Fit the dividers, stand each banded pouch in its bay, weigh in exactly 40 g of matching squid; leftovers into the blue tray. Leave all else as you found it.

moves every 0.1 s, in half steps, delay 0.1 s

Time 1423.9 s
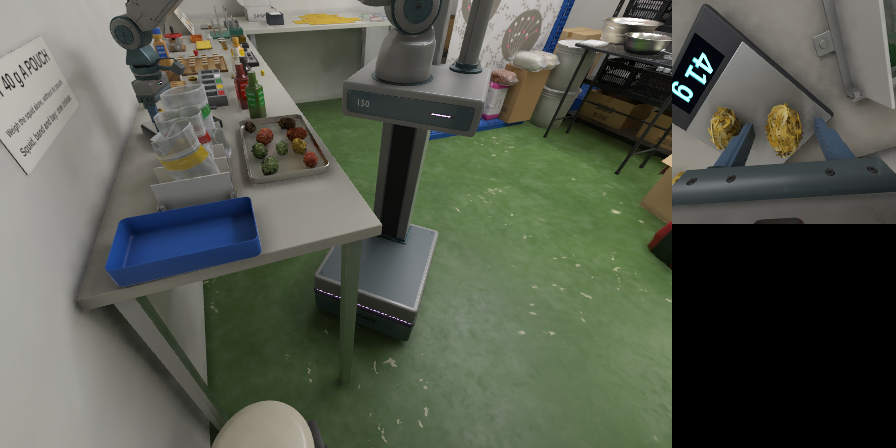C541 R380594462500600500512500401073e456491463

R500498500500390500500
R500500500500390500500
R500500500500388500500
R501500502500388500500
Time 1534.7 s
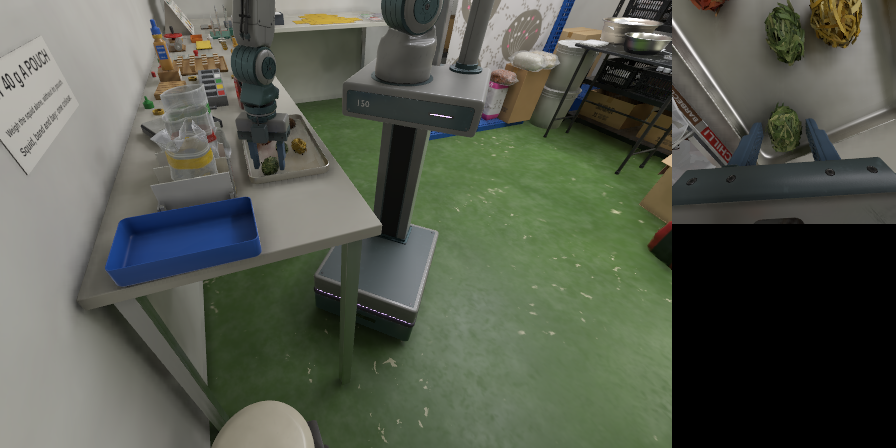C541 R462601415500600500600500493053e481459438

hold
R500500500500500500480
hold
hold
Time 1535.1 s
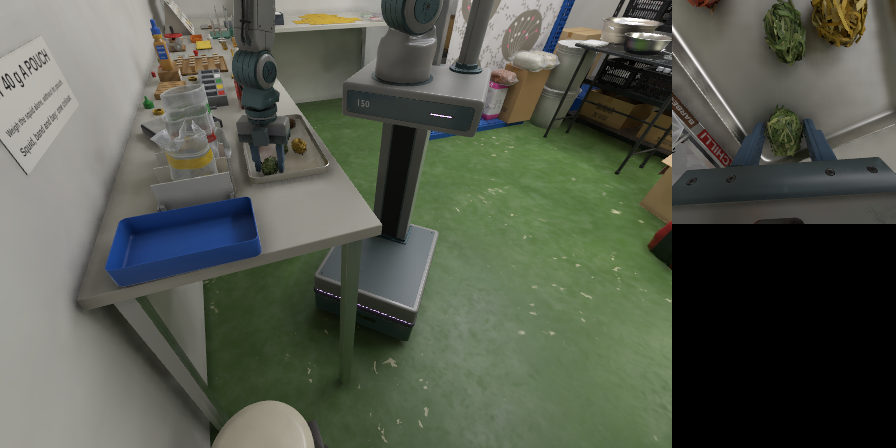C541 R462602415500600500600500493036e480460436

R500498500500500500496
hold
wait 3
R502468499
R500434500e524454544
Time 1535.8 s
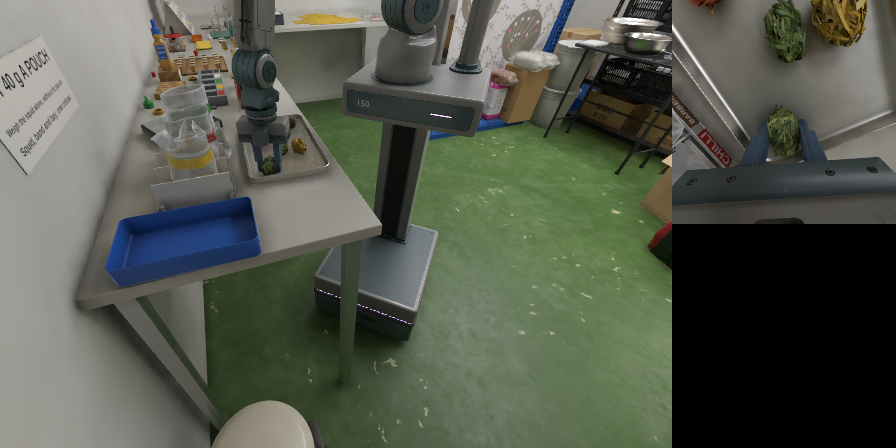C541 R462602415500600500600500493034e480460437

R496404502498504501500
R490394507500508500500
R475396513500514500500
R458404525500522500500
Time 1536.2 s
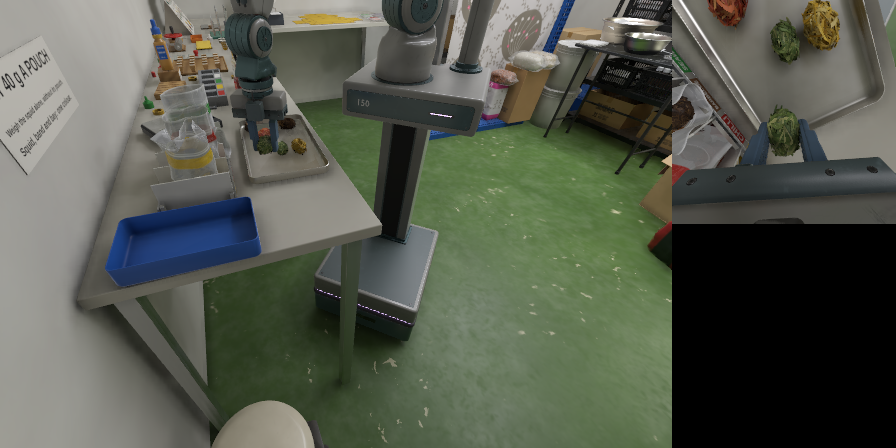C541 R462588415500600500600500492034e487449447

R442416536499530498500
R429424542499536498500
R423432544500540500500
R422438547500540500500
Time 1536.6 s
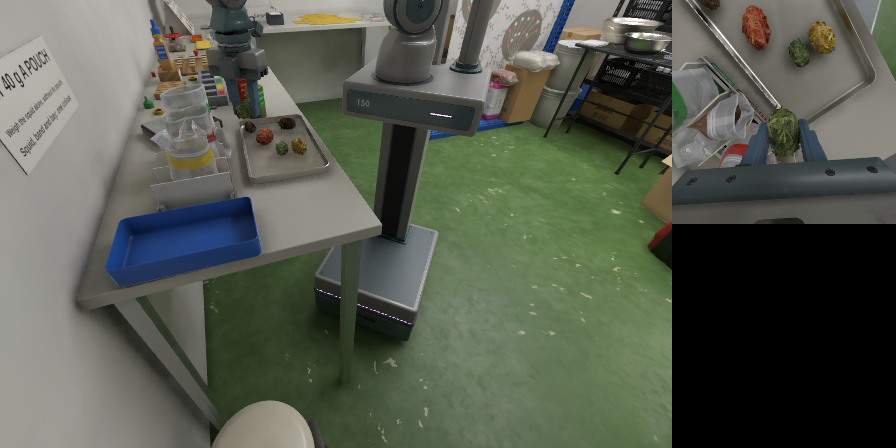C541 R451567421500600500596500472034e494442458

R424446546500540500500
R426456545500540500500
R425466543500540500500
R425474543500540500500
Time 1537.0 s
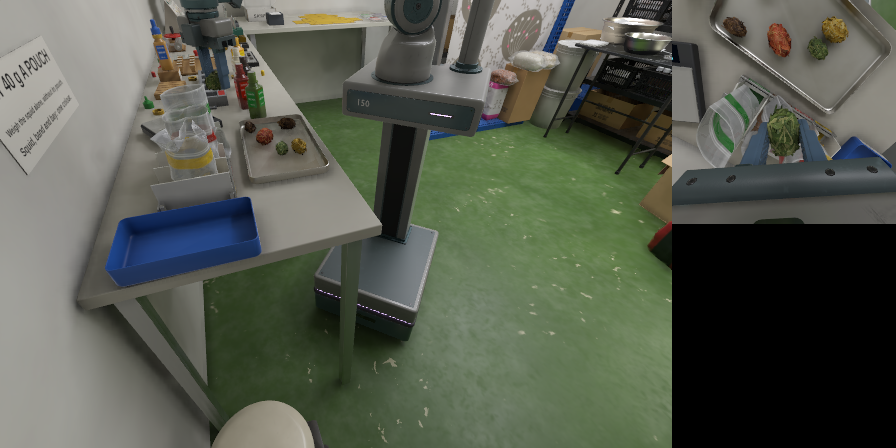C541 R435556430500600500584500446034e494441462

R423484544500540500500
R424492546500538500500e462528512
R426498545501538502500e460532513
R425502543501540502500
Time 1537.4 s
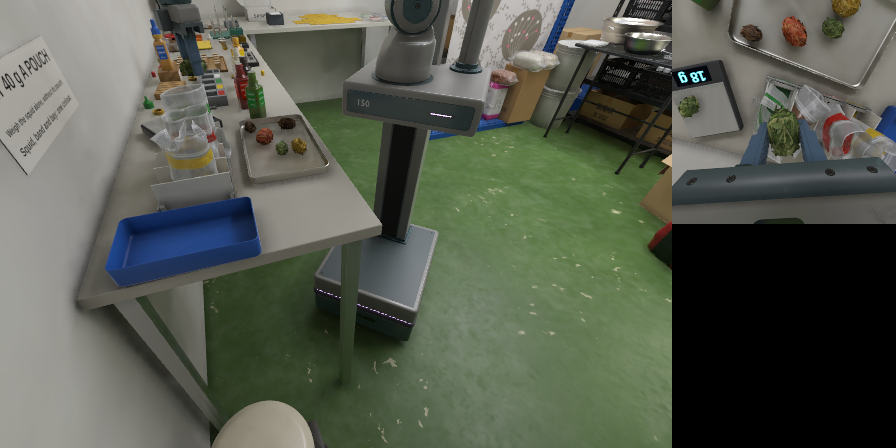C541 R421552438500600500568499427034e488445464

R425504543500540500500
R425510543500540500500
R425524543500538500500
R431542541501536502500
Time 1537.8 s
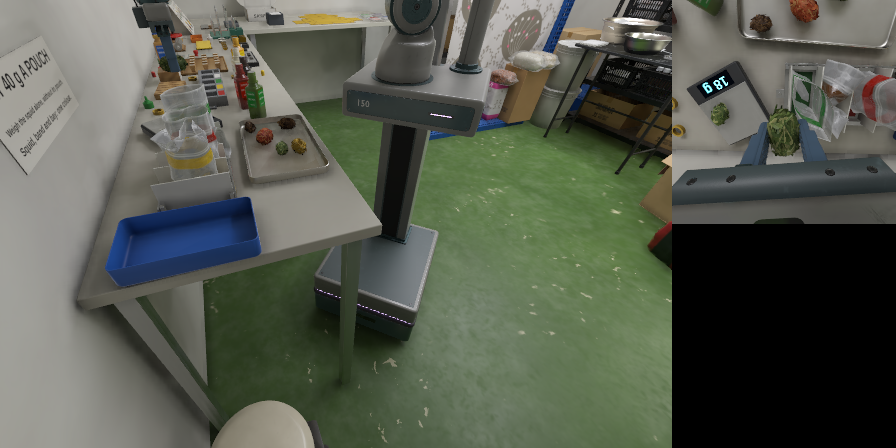C541 R404553448500600500542500409034e479453466

R436564539501534502500
R443582534501530502500
R444594531500528500500
R447594529500528500500
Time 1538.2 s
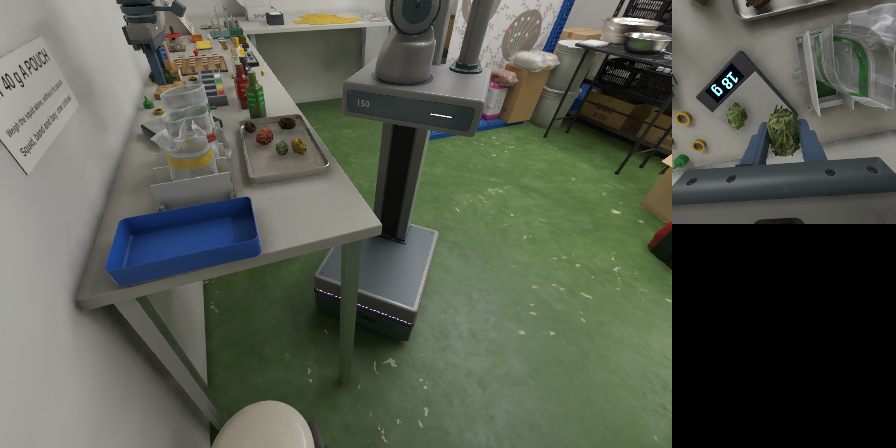C541 R391565456500600500519500402034e468466466

R455582526500524500500
R466562521501518502500
R480534513501510502500
hold
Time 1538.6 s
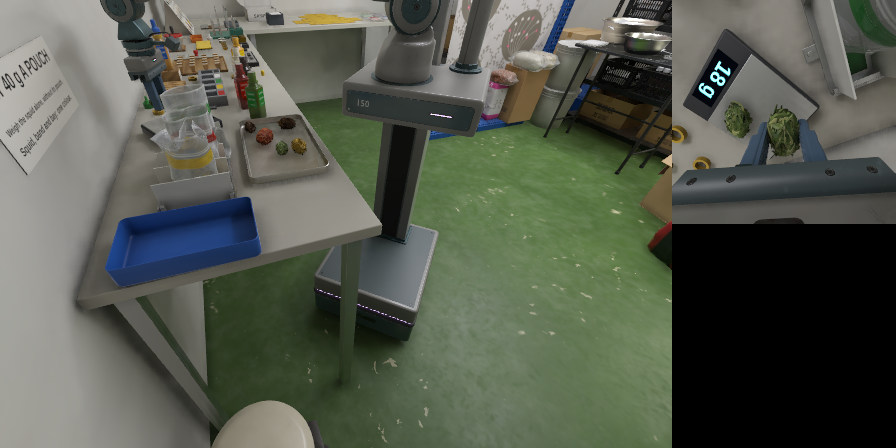C541 R381582461501600500502500400034e459483467

hold
hold
hold
R500524500
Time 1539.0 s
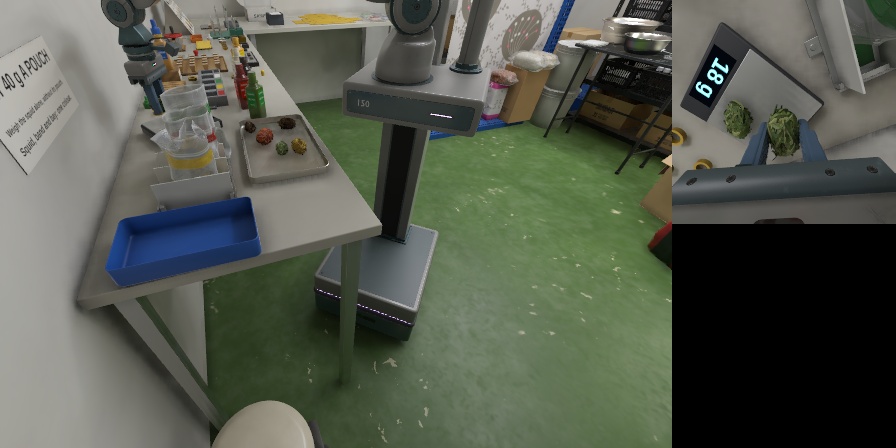C541 R380583462500600500501500400034e458485467

R500546500
R500560500
R497550499500500500536
R502532499
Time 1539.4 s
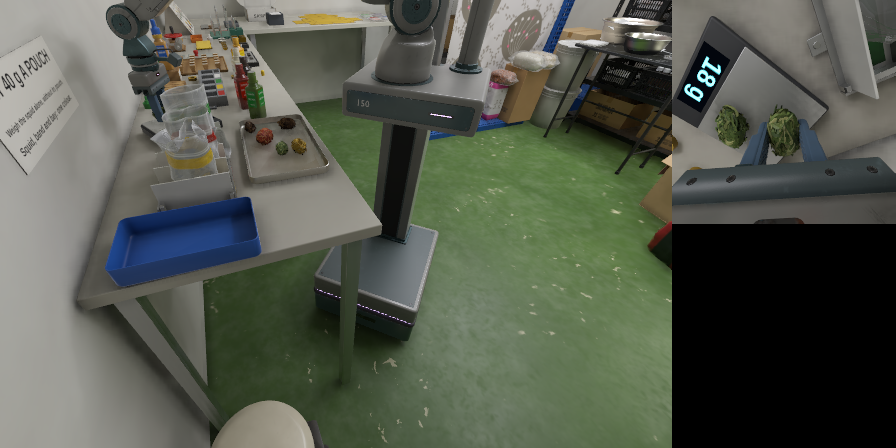C541 R380590462500600500501500400034e456489467

hold
hold
R500498500498494501500
R500500500500458500500
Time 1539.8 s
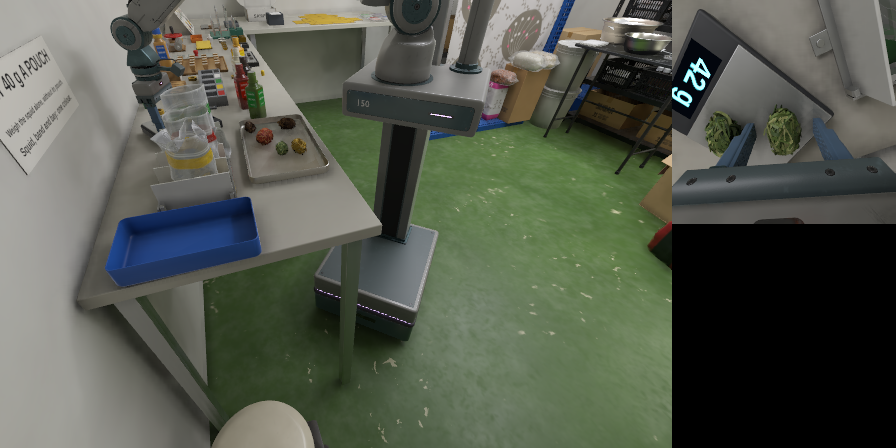C541 R380595462501600500501500400070e455492466

R501500502500416500500
R501500502500394500500
R501500502500390500500e500502535
R500500500500388500500
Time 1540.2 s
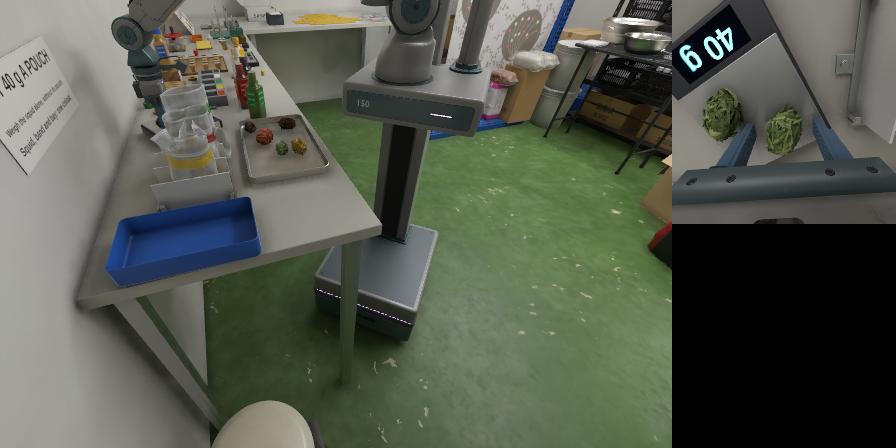C541 R380595462500600500538500408070e455492470

R500500500500388500500
R500500500500388500500
R500500500500396500500
R501500502500432500500
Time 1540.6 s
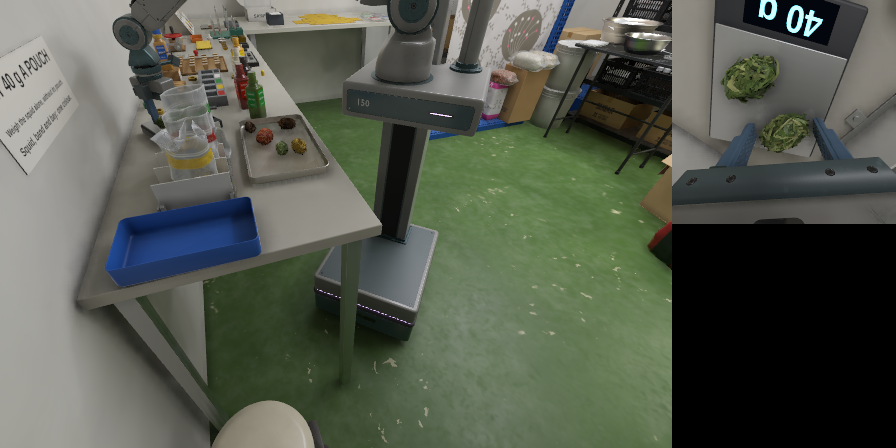C541 R380595462500600500596500471070e455493476

hold
hold
hold
R500498500500500500483
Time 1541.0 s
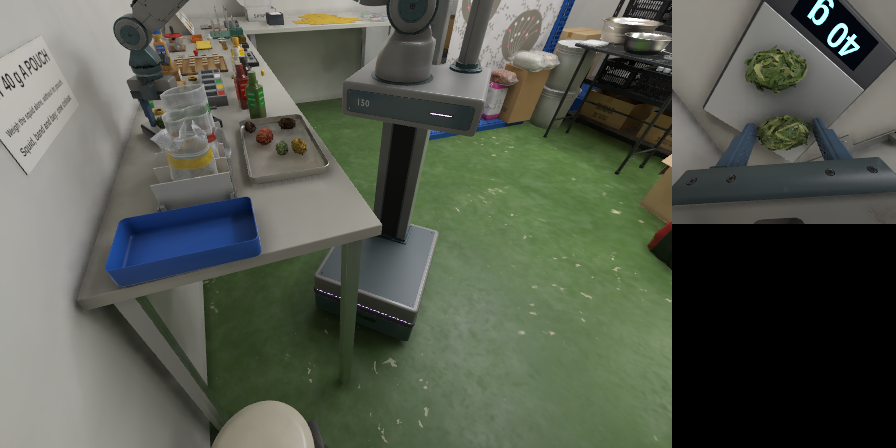C541 R380595462500600500600500501070e455493478

hold
hold
R500500500
hold
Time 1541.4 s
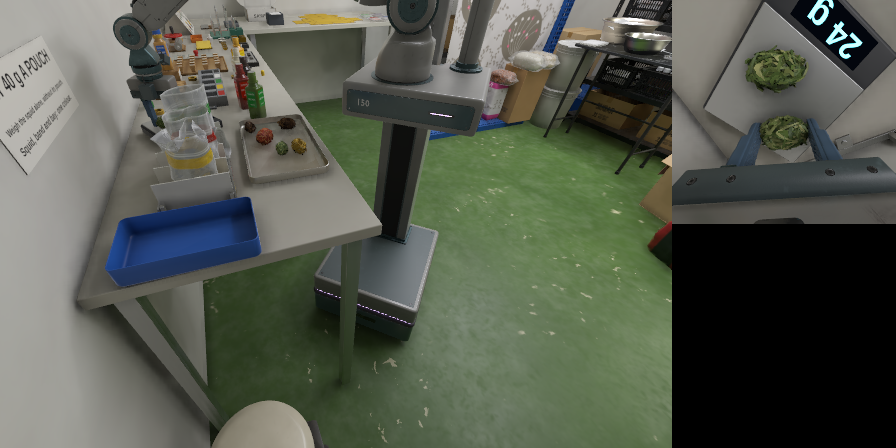C541 R380594462500600500600500501055e455493478

hold
R499470498
R503438497
R512410488500492500500
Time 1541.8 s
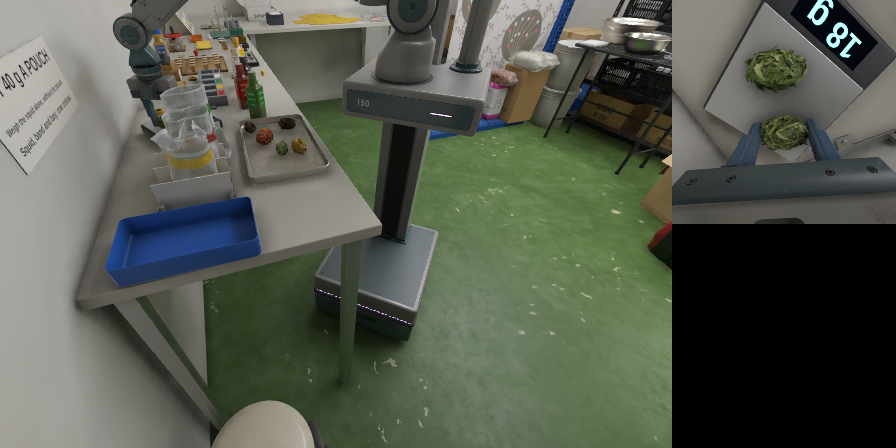C541 R380593462500600500600500501054e456492478

R527404477500484500500
R540404465500474500500
R550408459500470500500e542420501
R554412455500468500500e545426502
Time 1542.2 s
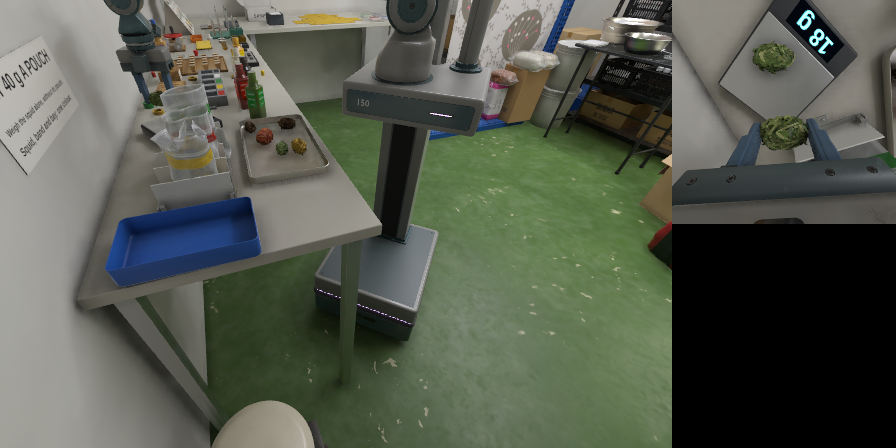C541 R385574458499600500599501511054e462478478

R554416455502466499500
R558430453501464497500
R561446450499464498500
R561466450499464498500
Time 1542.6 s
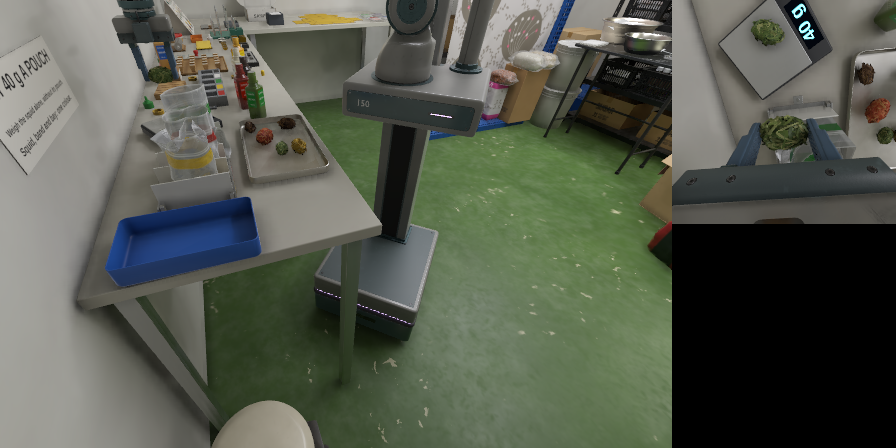C541 R396558448499600501594500534054e471463477

R559480450500462500500
R559490450500462500500
R559494450500462500500
R556496454499464498500
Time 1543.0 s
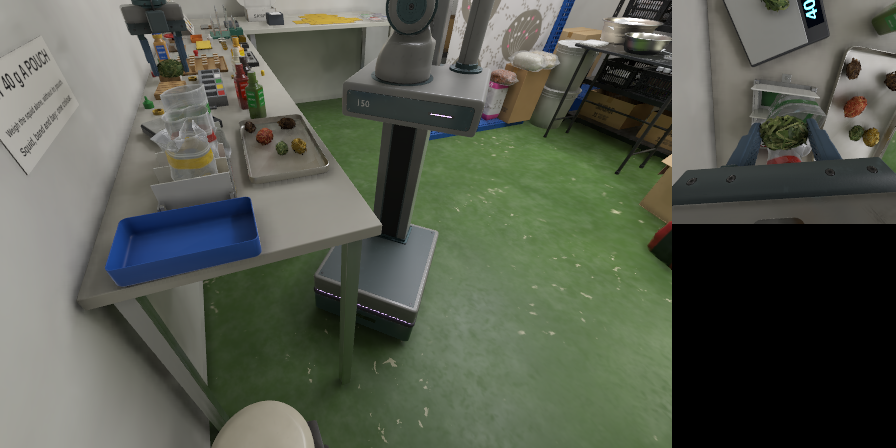C541 R408553438499600500582500558054e478455476

R550498459499470498500
R530500474500482500500
hold
hold
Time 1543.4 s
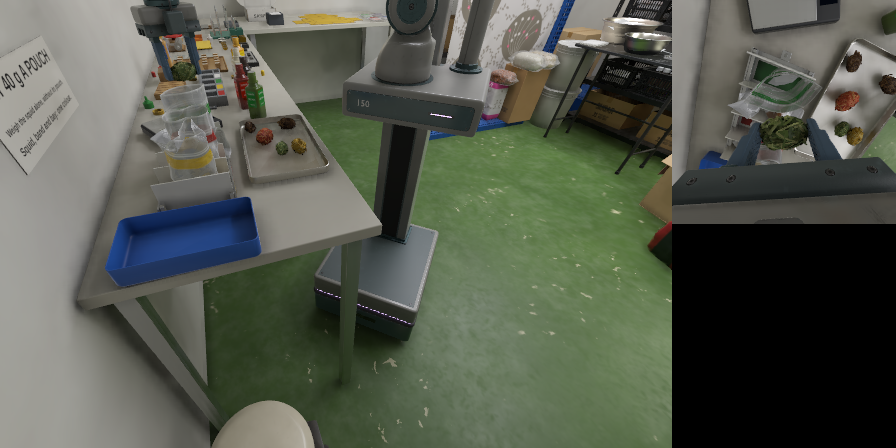C541 R418552430500600500568500573054e482451474

R499500503499500498500
hold
hold
hold
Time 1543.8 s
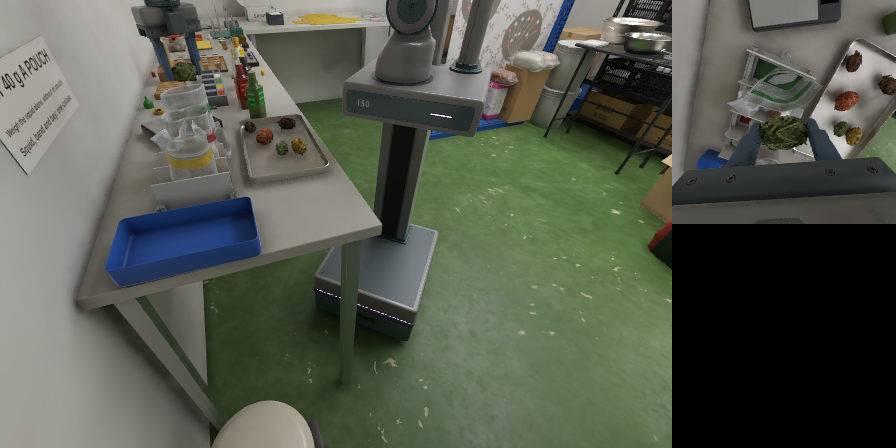C541 R418552430500600500568500574054e482451474

hold
hold
hold
hold
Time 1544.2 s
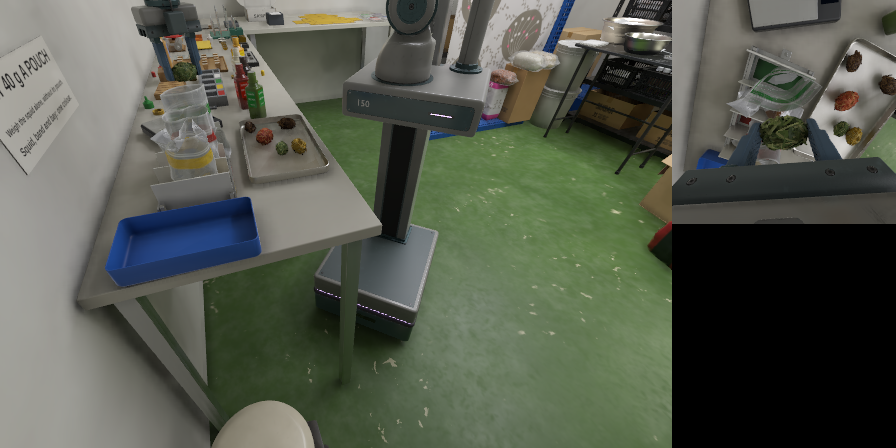C541 R418552430500600500568500574054e482451474

hold
hold
hold
hold
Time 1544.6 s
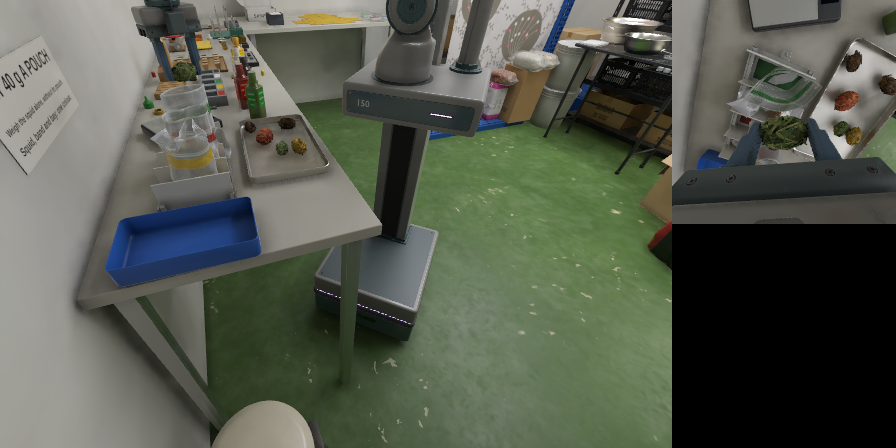C541 R418552430500600500568500574054e482451474

hold
hold
hold
hold
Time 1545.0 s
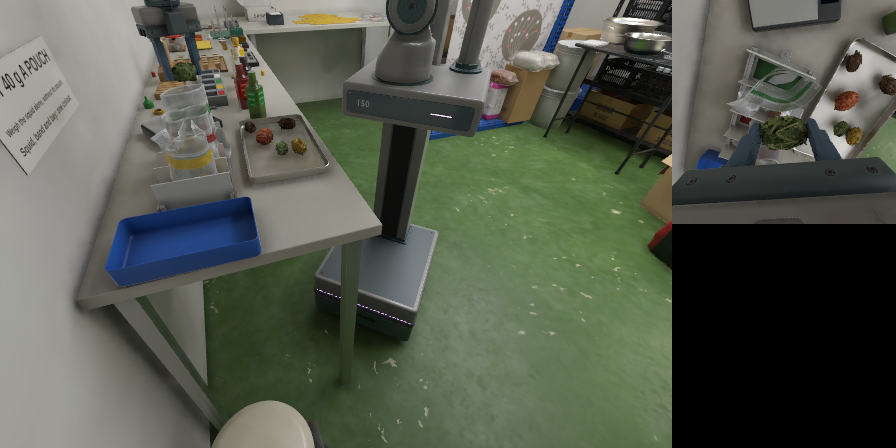C541 R418552430500600500568500574054e482451474

hold
hold
hold
hold
